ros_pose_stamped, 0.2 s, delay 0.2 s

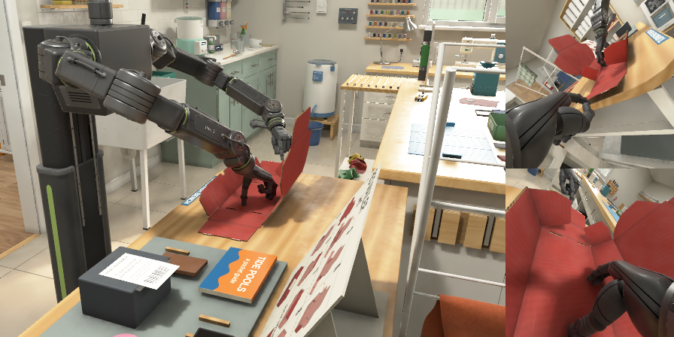R 529 -36 13, 1 1 -100, 62 78 1, 70, tips 12 -4 104, 19 79 105, 4 80 104, -8 33 55, -18 33 49. L 499 326 11, 18 -29 -94, -53 77 -34, 0, tips 27 -66 79, 24 -92 102, 5 -34 53, -8 -32 50, -19 -32 46. Base. Camera 879 -1169 535, -29 89 -34, 95 31 2
right_pose: {position: {x: 0.5292, y: -0.0362, z: 0.0135}, orientation: {x: 0.329, y: 0.944, z: 0.006, w: 0.002}}
right_gripper: {position: 0.0704}
right_thumb: {thumb_x: 0.0119, thumb_y: -0.0037, thumb_z: 0.1040}
right_index: {index_x: 0.0193, index_y: 0.0790, index_z: 0.1053}
right_middle: {middle_x: 0.0045, middle_y: 0.0796, middle_z: 0.1042}
right_ring: {ring_x: -0.0080, ring_y: 0.0335, ring_z: 0.0550}
right_little: {little_x: -0.0176, little_y: 0.0333, little_z: 0.0495}
left_pose: {position: {x: 0.4986, y: 0.3262, z: 0.0114}, orientation: {x: -0.291, y: 0.941, z: -0.167, w: 0.046}}
left_gripper: {position: 0.0000}
left_thumb: {thumb_x: 0.0272, thumb_y: -0.0658, thumb_z: 0.0793}
left_index: {index_x: 0.0238, index_y: -0.0922, index_z: 0.1020}
left_middle: {middle_x: 0.0045, middle_y: -0.0340, middle_z: 0.0533}
left_ring: {ring_x: -0.0084, ring_y: -0.0318, ring_z: 0.0495}
left_little: {little_x: -0.0186, little_y: -0.0317, little_z: 0.0459}
base: {forward: 0.0000, left: 0.0000, turn_left: 0.000}

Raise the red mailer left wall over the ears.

right_pose: {position: {x: 0.5273, y: -0.0376, z: -0.0027}, orientation: {x: 0.328, y: 0.945, z: 0.001, w: -0.002}}
right_gripper: {position: 0.0681}
right_thumb: {thumb_x: 0.0122, thumb_y: -0.0012, thumb_z: 0.1050}
right_index: {index_x: 0.0195, index_y: 0.0797, index_z: 0.1054}
right_middle: {middle_x: 0.0055, middle_y: 0.0796, middle_z: 0.1053}
right_ring: {ring_x: -0.0081, ring_y: 0.0334, ring_z: 0.0550}
right_little: {little_x: -0.0174, little_y: 0.0334, little_z: 0.0495}
left_pose: {position: {x: 0.4991, y: 0.2853, z: -0.0044}, orientation: {x: -0.292, y: 0.941, z: -0.167, w: 0.048}}
left_thumb: {thumb_x: 0.0275, thumb_y: -0.0658, thumb_z: 0.0798}
left_index: {index_x: 0.0240, index_y: -0.0925, index_z: 0.1016}
left_middle: {middle_x: 0.0046, middle_y: -0.0340, middle_z: 0.0533}
left_little: {little_x: -0.0182, little_y: -0.0316, little_z: 0.0462}
